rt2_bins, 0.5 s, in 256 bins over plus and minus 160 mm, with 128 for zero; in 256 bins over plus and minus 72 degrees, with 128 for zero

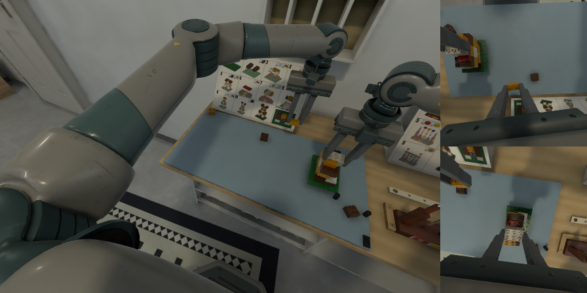R 583 -140 137, 4 5 -100, 1 -100 -5, 46. L 699 7 152, -1 0 -100, -12 99 0, 30. Camera 120 36 578, 60 29 -75, 43 -90 0

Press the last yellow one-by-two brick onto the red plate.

0 138 133 136 130 126 128 179 116 149 122 128 128 136 255
